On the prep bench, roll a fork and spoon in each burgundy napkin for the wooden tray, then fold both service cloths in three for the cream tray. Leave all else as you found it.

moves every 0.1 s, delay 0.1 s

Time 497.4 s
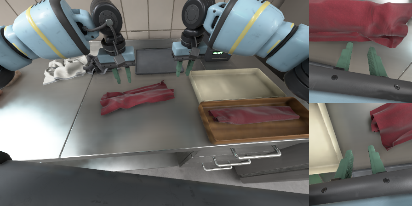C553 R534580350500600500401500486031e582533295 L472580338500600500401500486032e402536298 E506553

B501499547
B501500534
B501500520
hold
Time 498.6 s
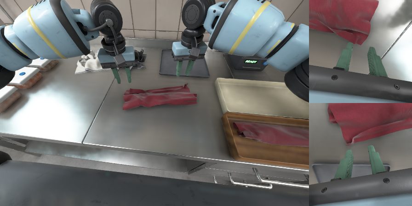C553 R534580350500600500401500486031e584533292 L472580338500600500401500486032e404536301 E506553

R505514489 L505510501500502500500
R505515489 L505510501500502500500
R504516490 L505510502500502500500
R503518491 L505511502500502500500
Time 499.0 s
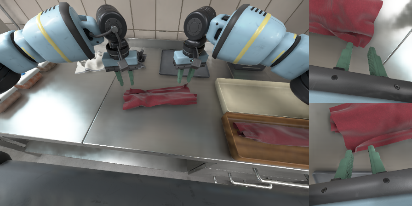C553 R535587345500600500401500486031e589536291 L474584339500600500401500489032e406538302 E506553

R503519493 L505512501500503500500
R503520495500499501500 L504512502500503500500
R502518497 L502511502500502500500
R501514500500500500500 L501511502500502500500
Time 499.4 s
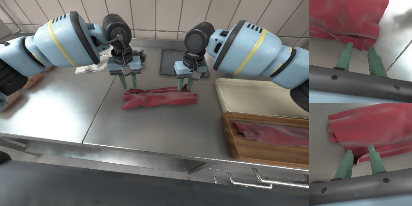C553 R537595342500600500401500485031e593541290 L476589340500600500400500493032e408540303 E506553

R499509506 L501511502
R499504511 L501510501
R499502513e490497504 L501509501
R499501513 L500509502
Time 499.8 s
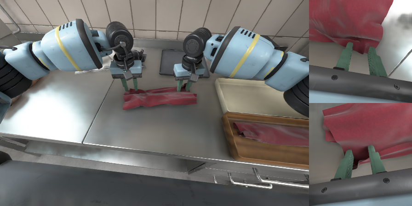C553 R537599345500600500401500486031e592543290 L476594340500600500400500495032e408543303 E506553

R499500512 L500508502
R498500512 L501506502
R498501512 L501505502
R498500511 L500505503
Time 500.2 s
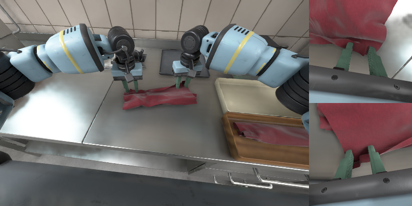C553 R536599350500600500401500485031e587542292 L476597341500600500400500495032e409544303 E506553

R498500511 L500504503
R499500510 L501503502
R499500509 L501503502
R499500508 L500502502
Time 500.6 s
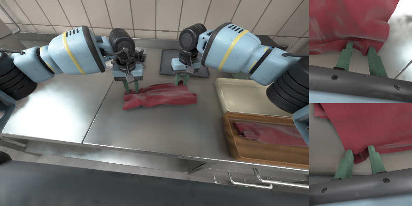C553 R536599355500600500401500486031e582543293 L477599342500600500400500495032e409545303 E506553

hold
hold
L500500500
hold
hold
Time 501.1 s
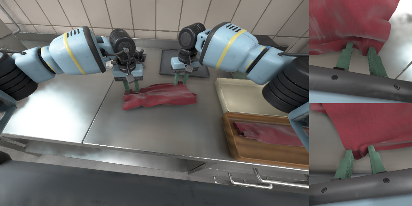C553 R535599356500600500401500485031e580543294 L477599343500600500400500495032e410545303 E506553

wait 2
R499502500 L500501500
R499503501 L500502500
R499503501 L500502500
hold
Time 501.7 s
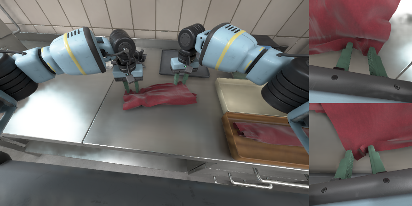C553 R535600357500600500401500486031e580543294 L477599343500600500400500495032e410546303 E506553

hold
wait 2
R500501500500500500496 L500502501500500500496
R499501500500500500490 L501502501500500500490
hold
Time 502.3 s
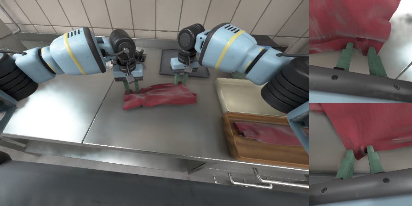C553 R535600357500600500401500486022e579543294 L477599343500600500400500495024e410546303 E506553

R499501500500500500497 L501502500500500500497
L502502500
R499501500500500500495 L502502500500500500495
hold
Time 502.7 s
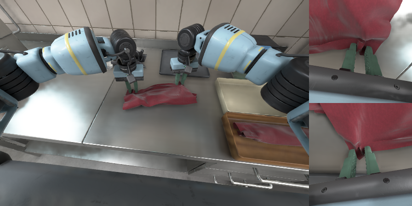C553 R535600357500600500401500486019e579543294 L477599343500600500400500495019e410546303 E506553

R499501500500500500496 L501502500500500500496
L502502500
R499501500500500500497 L502502500500500500497
hold
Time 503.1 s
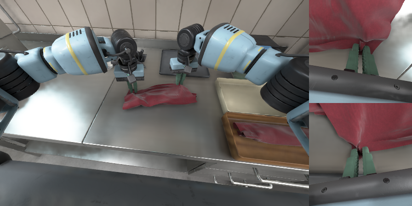C553 R534600357500600500401500486005e579543294 L478599343500600500400500494004e411546304 E506553

R500501500500500500495 L501502500500500500495
hold
R499501501 L502502501
hold
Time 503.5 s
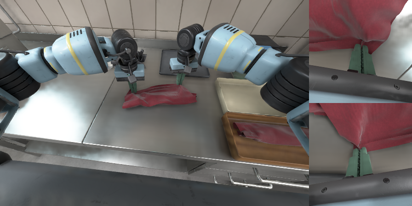C553 R534600356500600500401500486002e579543294 L478599343500600501400500494002e411546304 E506553

hold
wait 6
R501498499 L500499500
R501495498500501500500 L500495501499501500500
R500492498500502500500 L500491501
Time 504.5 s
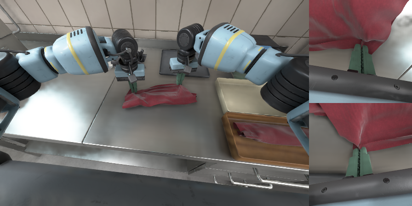C553 R534599356500600500401500486002e579543294 L478599343500600500400500495002e411545304 E506553

R500489497 L500490500500501500500
R501488496500501500500 L500488501
R501487496500502500500 L500486501500502500500
R501485494500503500500 L500484500
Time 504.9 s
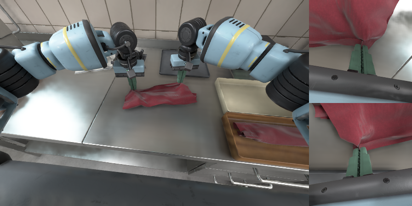C553 R534594355500600500401500488002e581541294 L478594344500600500400500496002e412543304 E506553

R501482492500503500500e507488498 L499482498501502500500
R501478489500503500500e510485496 L499479496502503500500
R501476486501503500500 L499477495502503500500
R502476484502504501500 L499476493502503501500
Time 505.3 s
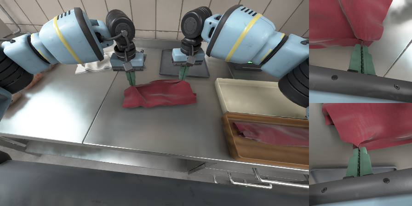C553 R535587352500600501400500492002e584537293 L478587343500600502400500500002e411540304 E506553

R502475483502504501500 L500474492502503500500
R502474482502503500500 L500474491502503500500
R501475482502503499500 L499475491502502500500
R501476481502503500500 L499477489502502500500
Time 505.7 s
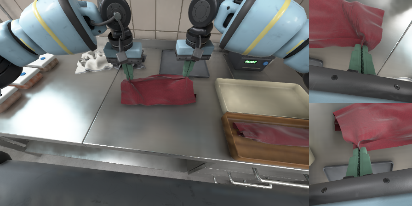C553 R535575343500600505400500498002e591532290 L478575339500600505400500505002e409535303 E506553

R501478480502503500500 L500477487502502500500
R502478480502503500500 L500478487502502500500
R502479481501502500500e510486492 L500478488502502500500e496484496
R501481485501502500500e507486494 L500481491502501500500e498481495
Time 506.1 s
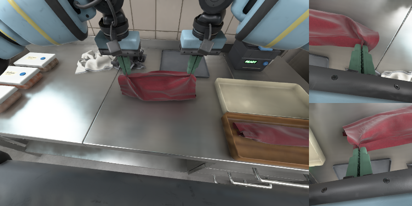C553 R536566336500600509400500502002e597527287 L478566334501600508400500507002e407530302 E506553

R500482490502501500500 L500482494502500500500e499479495
R500483494502501500500 L500483497e500484496
R500484496 L500484498502500500500e500489497
R500485498501500500500 L500485499
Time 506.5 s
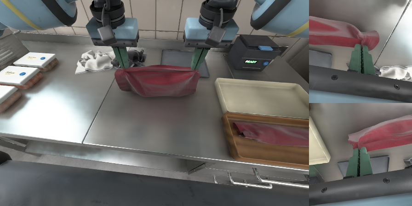C553 R536556330500599512400500505002e599521285 L478556331501599511400500508002e406521299 E506553

R500485498502500499500 L500485500502499500500
R500487498502500499500 L500487499
R500487498 L500487499501499500500e500488496
R500488498501500500500 L500487500501499500500e499485494
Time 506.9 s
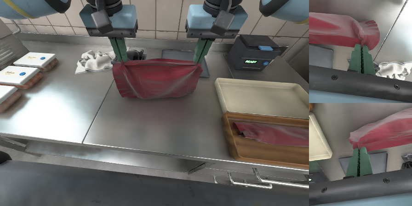C553 R536551330501599514400500504002e598518284 L478551331501599514400500507002e407518299 E506553

R500488498 L500488500501499500500e500487495
R500490499501500500500 L500490500501499500500e499491496
R500491500 L500491500
R500492500501499500500e500492497 L500493500501499500500
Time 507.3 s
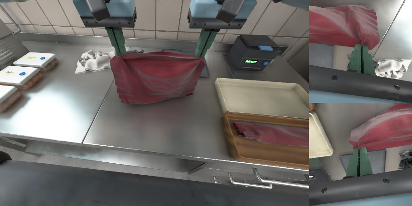C553 R536545329501599515400500504002e598515283 L478545331501599516400500505002e407512297 E506553

R500493499e501489495 L500493500
R500494499501500500500e501490495 L500493500
R500495500501500500500e500491496 L500494500501499500500
R500495500 L500495500
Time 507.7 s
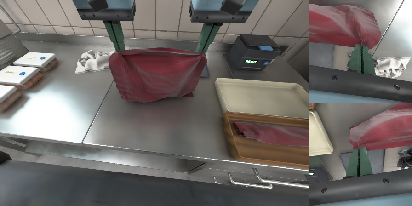C553 R536542329501599517400500504002e598511282 L478542331501599516400500504002e408510296 E506553

R500496500 L500497500
R500498500
L500499500
hold
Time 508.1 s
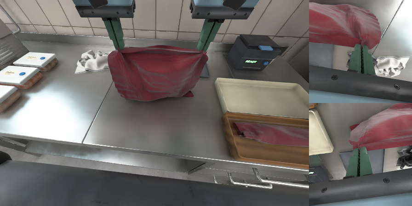C553 R536540329500599517400500503002e598510281 L478541331500599517400500503002e408510296 E506553

hold
hold
hold
hold
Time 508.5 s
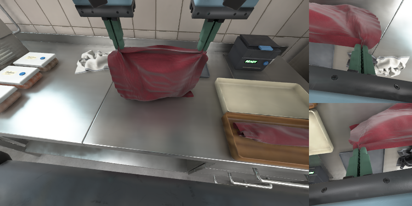C553 R536540329500599517400500503002e598510281 L478540331500598517400500503002e408510296 E506553

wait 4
R500497500 L500497500
R500494500 L500494500
R500492500 L500492500
R500491500 L500491500
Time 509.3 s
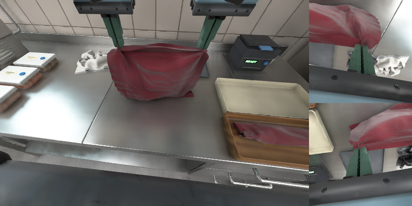C553 R536539329500599517400500503002e597509281 L478539331500598517400500503002e408509296 E506553

R500490500 L500491500
R500490500 L500491499
R500489499 L499490499
R500489499 L499489500
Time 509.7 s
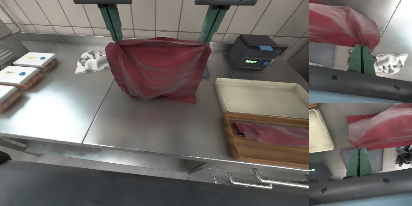C553 R536534329500599517400500503002e596507280 L478535330500599517400500504002e409507295 E506553

R500489500 L500488500
R500490500 L500489500
R500489499 L500490499
R500489499 L500490499
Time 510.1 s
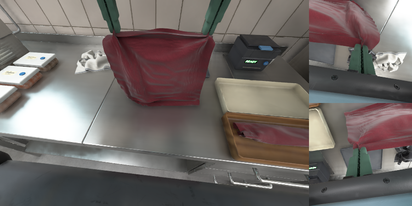C553 R536530328500599517400500503002e595505280 L478530330500598517400500503002e410505295 E506553

R500490499 L500489499
R500490498 L500489498
R500490495 L499490496499500500500
R499491492499500500500 L499491494498501500500
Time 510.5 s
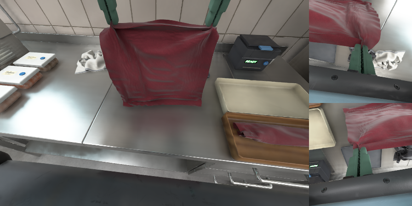C553 R536525327500599517400500503002e594503279 L478525329500599517400500503002e412503294 E506553

R499492490498501500500 L499492492e499492495
R499493489497501500500 L499493490498501500500e498490493
R499494486497501500500 L498494489497501500500e498491494
R498496485497502500500e501493495 L498496488497502500500e497493495
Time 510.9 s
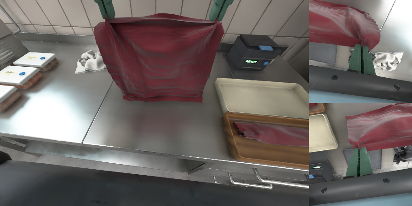C553 R535521323500599514400500504002e593501279 L477521326501599514400500505002e411500292 E506553

R498497483497502500500e502489492 L498497487497502500500e496495496
R498498481496502500500e503489491 L498498485496502501500
R499498480496502500500e503492493 L498498484496502501500
R499499481495502500500e503496495 L498499484496502500500
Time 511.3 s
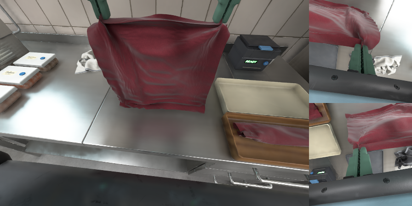C553 R534520315501600509400500507002e594497275 L476520319500600509400500508002e410498290 E506553

R498499482496502500500 L498499486496502500500
R498500484497502500500 L498499488497502501500
R499500491498501500500 L499499493
R500500497 L499500497499500500500
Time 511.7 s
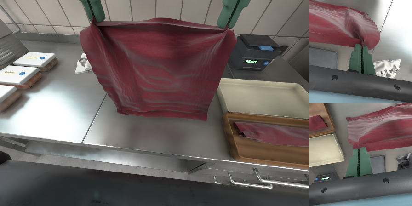C553 R533520308501600504400500510002e596495274 L476520314500600504401500510002e409498289 E506553

hold
hold
hold
hold
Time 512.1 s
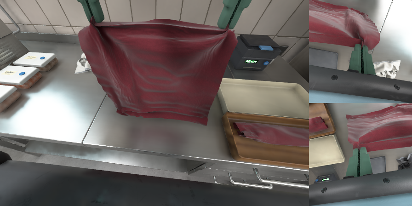C553 R533520307500600503401500510002e596495274 L475520313500600503401500510002e408498289 E506553

hold
hold
hold
hold
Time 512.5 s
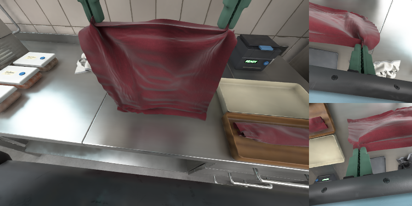C553 R533520307500600503401500510002e596496274 L475520313500600503401500510002e408498289 E506553

hold
hold
hold
hold
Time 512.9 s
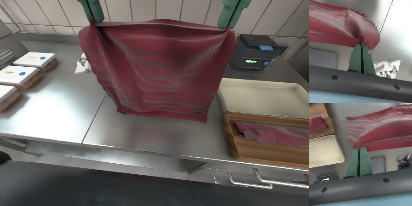C553 R533520307500600504401500510002e596496274 L475520313500600504401500510002e408498289 E506553

hold
hold
hold
hold
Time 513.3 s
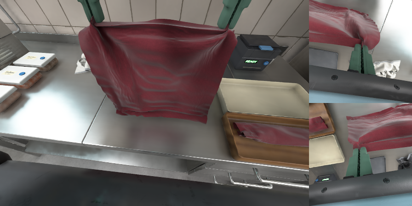C553 R533520307500600504401500510002e596496274 L475520313500600504401500510002e408498289 E506553

hold
B500501500
B499504500
B497508500
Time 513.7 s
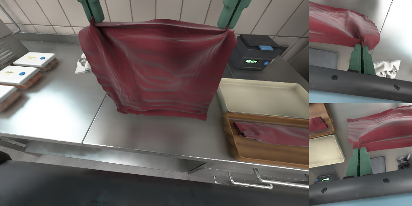C553 R533520307500600504401500510002e596496274 L475520313500600504401500510002e408498289 E506553

L499500500 B496513500
B495517500
B494520501
B493524501
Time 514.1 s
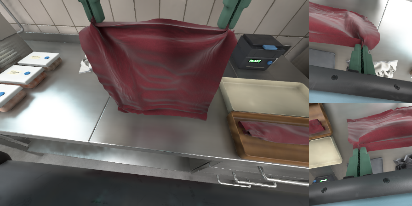C553 R533520307500600504401500510002e597496274 L476520313500600504401500510002e410498290 E506553

B492527501
B491530500
B490532500
L499500500 B490534501
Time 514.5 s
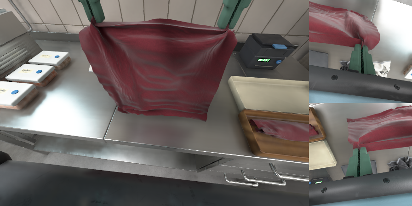C553 R533520307500600503401500510002e597496274 L476520313500600503401500510002e410498290 E506553

B490535501
B489536501
B489537501
B489537501
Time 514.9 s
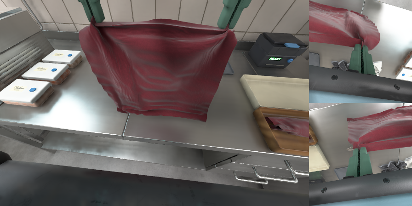C553 R533520307500600503401500510002e596495273 L475520313500600503401500510002e408498289 E506553

B489537501
B489536501
B490534501
B491532500
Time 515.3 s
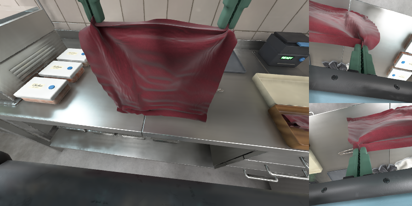C553 R533520307500600504401500510002e598496274 L475520313500600504401500510002e411498290 E506553

B491530500
B492527501
B493524501
B494520500
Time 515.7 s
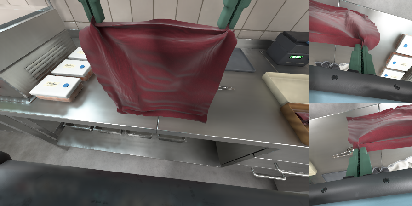C553 R533520307501600504401500510002e597496274 L475520313501600504401500510002e410498290 E506553

B495516500
B496512500
B498509500
hold
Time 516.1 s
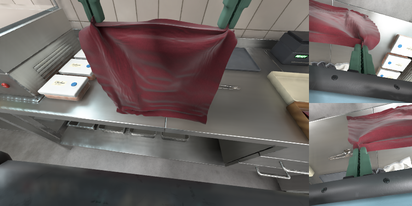C553 R533520307501600504401500510002e596496274 L475520313501600504401500510002e409498290 E506553

hold
hold
hold
hold
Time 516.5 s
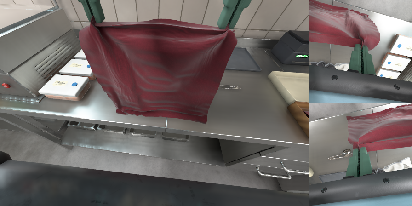C553 R533520307500600503401500510002e595496274 L475520313500600503401500510002e408498289 E506553

hold
hold
hold
hold
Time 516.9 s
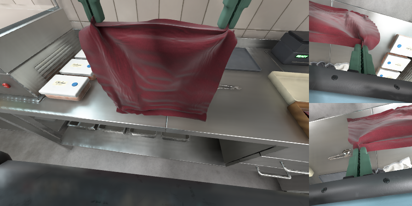C553 R533520307500600503401500510002e596496274 L475520313500600504401500510002e409498289 E506553

hold
hold
hold
hold
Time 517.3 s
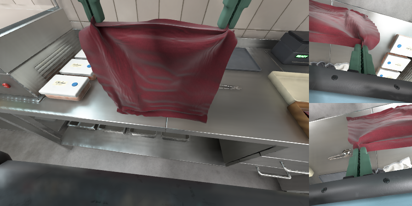C553 R533520307500600504401500510002e596496274 L475520313500600504401500510002e409498289 E506553

hold
hold
hold
hold
hold
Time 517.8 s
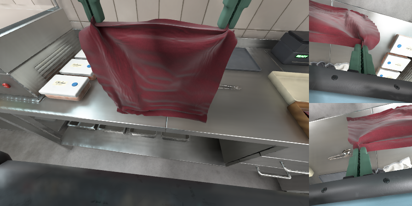C553 R533520307500600504401500510002e596496274 L475520313500600504401500510002e409498289 E506553

hold
hold
R499505499 L499505500
R498511497500501500500 L497511499500501500500
R497514497500502500500 L496514500
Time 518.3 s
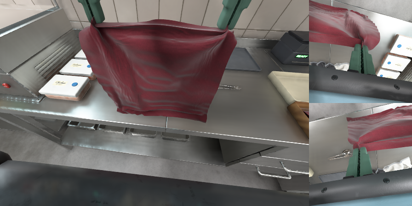C553 R533520307500600504401500510002e596496274 L475520313500600504401500510002e408498290 E506553

R497514497 L496514500501502500500
R498514498501501500500 L497514501
R499515498 L497515501501501500500
R499515499501501500500 L498515501
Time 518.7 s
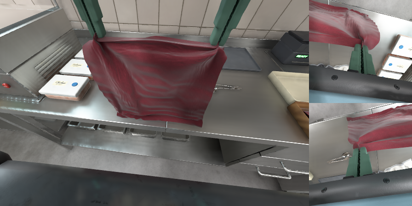C553 R532527306501600504401500512002e597498275 L474527313501600504401500513002e405502290 E506553

R500515501 L499514502501500500500
R501514505502500499500 L500514505502500500500
R501513510503500499500 L501513510503500500500
R502512515503500499500 L501513516504501500500e500504502
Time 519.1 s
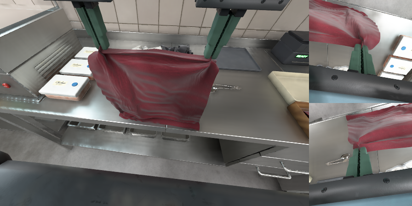C553 R531533307501600507401500513002e599501276 L474533314501600506401500513002e403505291 E506553

R503513519504500500500 L502513519504501500500e500504502
R503515520504500500500 L502515520504500499500
R503517520504500499500e501506503 L503517521504500499500
R503519522504500499500e501506503 L503519522504500500500
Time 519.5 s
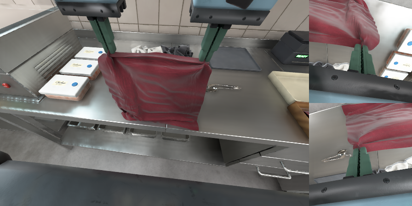C553 R532538313501599511401500513002e599504277 L474538321502599511401500514002e403508293 E506553

R503520523505500500500 L503520523505500500500
R503522524505500500500 L503522524505500499500
R503523526505500499500 L503524525505500499500
R503525527504500499500 L503525526505500500500
